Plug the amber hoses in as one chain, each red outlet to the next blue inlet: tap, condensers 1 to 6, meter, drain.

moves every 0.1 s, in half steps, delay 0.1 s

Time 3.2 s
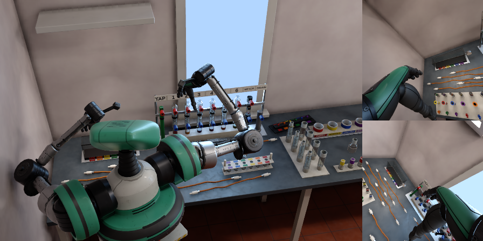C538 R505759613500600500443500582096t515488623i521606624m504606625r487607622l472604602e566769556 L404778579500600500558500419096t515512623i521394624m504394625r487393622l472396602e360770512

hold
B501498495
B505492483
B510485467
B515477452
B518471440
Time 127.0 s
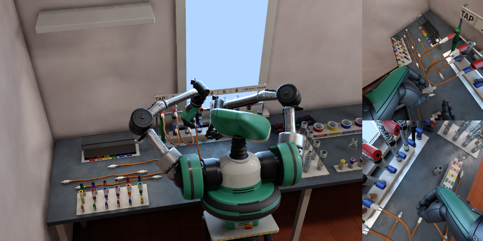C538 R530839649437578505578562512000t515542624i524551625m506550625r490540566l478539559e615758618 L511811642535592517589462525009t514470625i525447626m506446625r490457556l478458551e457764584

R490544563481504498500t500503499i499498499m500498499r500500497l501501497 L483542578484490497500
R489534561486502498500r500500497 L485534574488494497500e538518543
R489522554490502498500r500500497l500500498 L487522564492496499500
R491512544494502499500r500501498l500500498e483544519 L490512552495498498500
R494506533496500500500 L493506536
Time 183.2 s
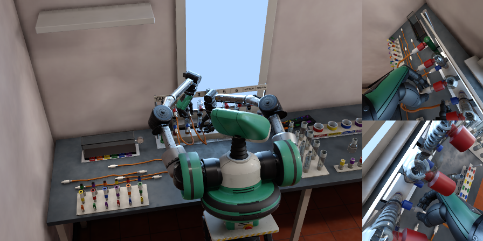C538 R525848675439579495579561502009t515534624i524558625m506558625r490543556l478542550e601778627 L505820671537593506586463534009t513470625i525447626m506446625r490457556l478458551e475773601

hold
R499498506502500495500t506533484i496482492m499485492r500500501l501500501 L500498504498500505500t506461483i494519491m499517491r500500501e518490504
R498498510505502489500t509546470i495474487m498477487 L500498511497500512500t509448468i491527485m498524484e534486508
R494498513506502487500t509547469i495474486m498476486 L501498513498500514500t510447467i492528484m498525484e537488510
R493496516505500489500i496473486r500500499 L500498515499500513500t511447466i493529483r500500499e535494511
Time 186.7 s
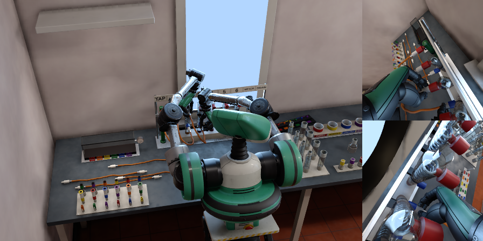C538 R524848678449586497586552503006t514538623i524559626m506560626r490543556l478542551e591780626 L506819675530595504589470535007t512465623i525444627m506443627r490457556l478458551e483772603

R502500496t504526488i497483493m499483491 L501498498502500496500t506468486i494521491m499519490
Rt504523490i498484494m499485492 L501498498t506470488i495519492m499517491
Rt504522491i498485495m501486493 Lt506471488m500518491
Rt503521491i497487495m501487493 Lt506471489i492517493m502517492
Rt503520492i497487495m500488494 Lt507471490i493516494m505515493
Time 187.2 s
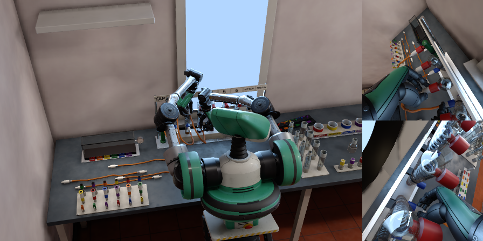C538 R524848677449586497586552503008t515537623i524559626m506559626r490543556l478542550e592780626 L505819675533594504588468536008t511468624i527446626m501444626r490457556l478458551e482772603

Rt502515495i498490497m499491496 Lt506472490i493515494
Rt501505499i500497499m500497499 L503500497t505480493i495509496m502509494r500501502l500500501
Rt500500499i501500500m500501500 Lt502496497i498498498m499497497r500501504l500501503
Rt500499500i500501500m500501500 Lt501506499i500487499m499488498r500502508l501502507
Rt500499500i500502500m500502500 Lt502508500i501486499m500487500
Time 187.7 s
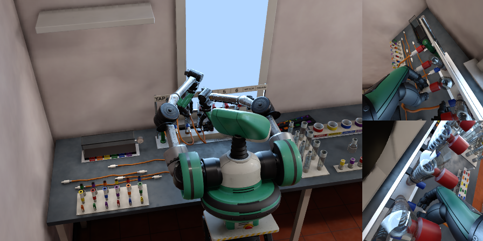C538 R524848677448586497586552503010t515535624i524560626m506560627r490543556l478542550e592780626 L506819674533594504588468535010t513468624i524443627m507443626r490458558l478459552e481772603

Rt500499500i499503500m500502500 Lt502509501i500489499m499490501r500501505
Rt500495500i500506500m500506500r500499501l500499501 Lt500504500i499497499m499497500l500500502
Rt500490500i500508499m500508499r500499502l501497503 Li499500500
R500498500t500492500i500505499m500506499r500498506l500499504 Lt500499500
Rr500499504l500499503
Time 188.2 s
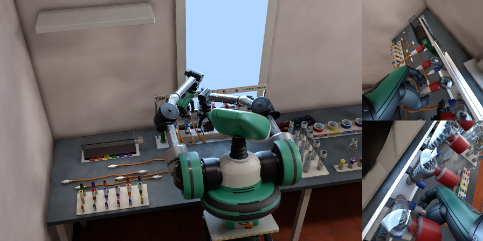C538 R524848677449586497586551503026t515527624i524568626m506568626r490542558l478540552e592780626 L506819674533594504588468535030t515476624i524431625m506431625r490460566l479461559e481772603

Rt500499501l501499505
Rr500498503l501499504
Rr500498503l501500504 L500498500
R503496499m500499500r500499503 L501496498
R506492496 L500492496
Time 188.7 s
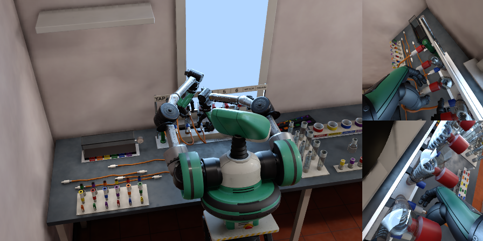C538 R524848677449586497586551503030t515525625i524569625m506569626r490539564l479539559e592780626 L506819674533594504588468535029t515475624i524431625m506431625r490460566l479461559e481772603

R511484490r500501501 L498484490
R515478485r500501501 L496478485
R522472479r500501501 L493470475e487470481
R530466476 L494466464498498499500e483460473
R545464472501502498500 L498470449498494499500e470462465
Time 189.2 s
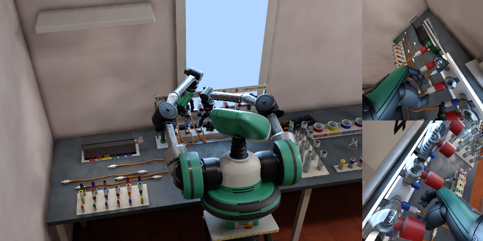C538 R528843674449586498586551503029t515525625i524569625m506569626r490540566l479539559e600774626 L505814670533594505588468535029t515475624i524431625m506431625r490460566l479461559e478766599

R562464473502506496500 L502480435497490501500e465462460
R581470475505510493500 L506496417497482503500e461462454
R595472478508510492500 L509510406496476505500e457470453
R603474480509512491500 L512518398494474504500e455480454
R605476481509514491500 L513522396494472504500e458488457
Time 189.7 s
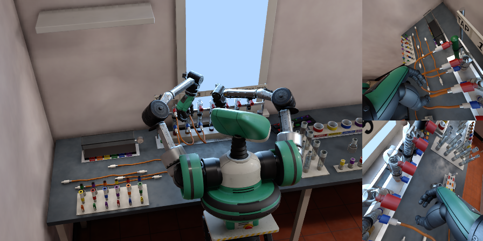C538 R547835667452588505588548500029t515525625i524569625m506569626r490540566l479539559e620763621 L506813650530595507582470548029t515475624i524431625m506431625r490460566l479461559e467757587

R607476481509514491500 L512524403494470504500e462492462
R607476481509514491500 L511526411492468503500e470496469
R607476481509514489500e583498465 L507526429492466503500e477498479
R607478481509516489500e586514468 L505526445494466504500
R606478483509516489500e586524468 L503528460493464506500e485512495
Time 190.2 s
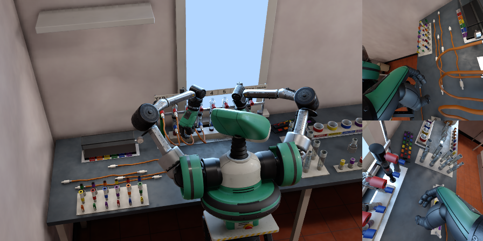C538 R575829662461590519591541492029t515525625i524569625m506569626r490540566l479539559e643760611 L508819628524596510566476571029t515475624i524431625m506431625r490460566l479461559e460756580

R605478485509514489500e582530464 L501528468491462505500
R605478485509514491500 L500528471491462505500
R603478484509512491500e575536454 L499526473494464504500
R595480483506510492500e567542457 L500526471494464504500
R581482485503508493500 L500528471494462504500
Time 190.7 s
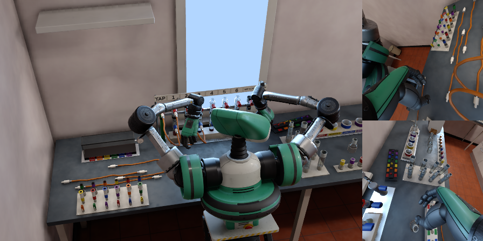C538 R602823658470591530592535485029t515525625i524569625m506569626r490540566l479539559e664770600 L508827620516598511540483590029t515475624i524431625m506431625r490460566l479461559e457759579

R559488491502506495500 L498530475493462506500
R537492496 L495534481493464506500
R518496499 L494534489494468504500e485520500
L492532494497472503500e481530503
L494526499497478503500e485526504
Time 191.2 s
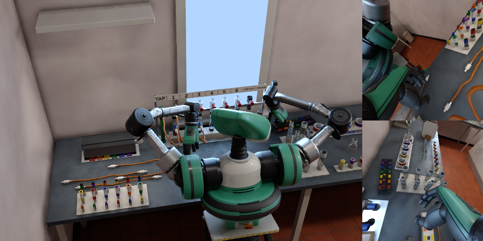C538 R614821656474591533593533482029t515525625i524569625m506569626r490540566l479539559e669774595 L506835615509599510509490599029t515475624i524431625m506431625r490460566l479461559e453763579

R500498500 L496516500497486501500
L497508501
L500502500
hold
hold
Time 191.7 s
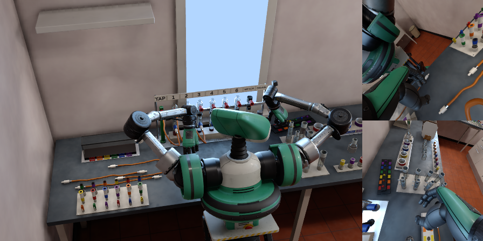C538 R614821656474591533593533482029t515525625i524569625m506569626r490540566l479539559e669774595 L505838615507599509501491600029t515475624i524431625m506431625r490460566l479461559e452765579

B499500500
B491498500
B477496499
B461493499
B450491499
B447490499
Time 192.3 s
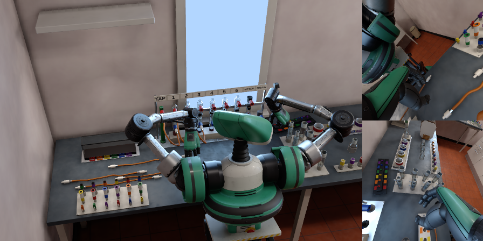C538 R618821647474591532593533482029t515525625i524569625m506569626r490540566l479539559e674774582 L509839606508599508501492600029t515475624i524431625m506431625r490460566l479461559e457765566

B452491499
B464493499
B480496500
hold
hold
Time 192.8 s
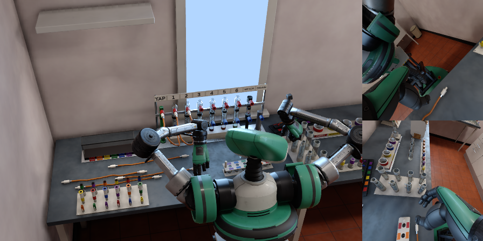C538 R626820626474591533593533482029t515525625i524569625m506569626r490540566l479539559e680774566 L517838586507599509501491600029t515475624i524431625m506431625r490460566l479461559e463765551

hold
hold
hold
hold
hold
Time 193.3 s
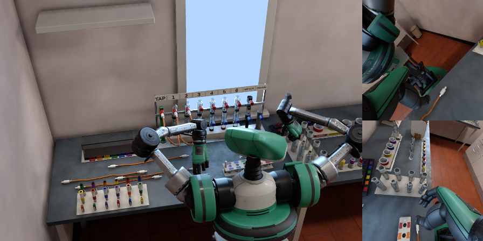C538 R625820627474591533593533482029t515525625i524569625m506569626r490540566l479539559e680774566 L517838587507599509501491600029t515475624i524431625m506431625r490460566l479461559e463765551

hold
hold
hold
L501510498500496500500
L501524498497490501500
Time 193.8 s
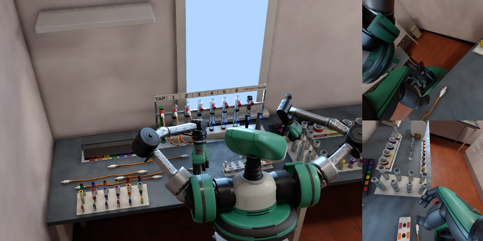C538 R625821628474591533593533482029t515525625i524569625m506569626r490540566l479539559e680774566 L517839587507599509501491600029t515475624i524431625m506431625r490460566l479461559e463766551

L501546498495482502500e492532514
L501562498494474504500e486546516
L501574498493468506500e484558517
L501580498491466505500e486556516
L501578498492468503500e489552510
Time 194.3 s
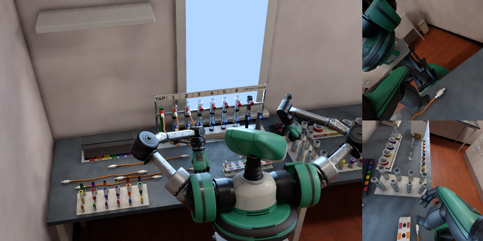C538 R625821628474591533593533482029t515525625i524569625m506569626r490540566l479539559e680774566 L517854587502600504480496598029t515475624i524431625m506431625r490460566l479461559e460777556

L502570496495474502500e490552509
L500554496497482503500e491542505
L499534497499488502500
L500516500500494500500
hold
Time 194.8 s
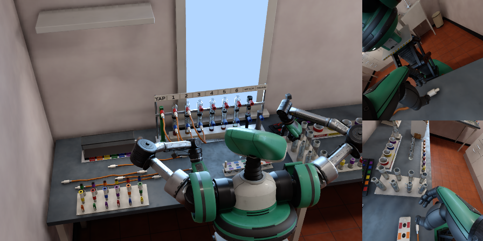C538 R625821628474591533593533482029t515525625i524569625m506569626r490540566l479539559e680774566 L516868586500600500462500592029t515475624i524431625m506431625r490460566l479461559e459786557

hold
hold
L499506502500502500500
L500514504500506500500
L502524505500508500500
L502528505500508500500
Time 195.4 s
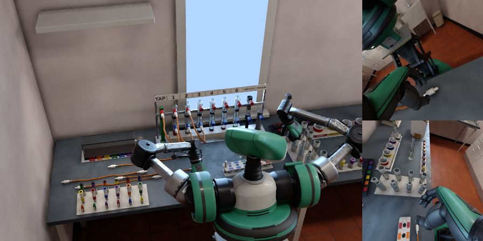C538 R625821628474591533593533482029t515525625i524569625m506569626r490540566l479539559e680774566 L517871587500600500464500593029t515475624i524431625m506431625r490460566l479461559e460787559

L501526503500506500500
L500520500
L500514500
L500510500
hold
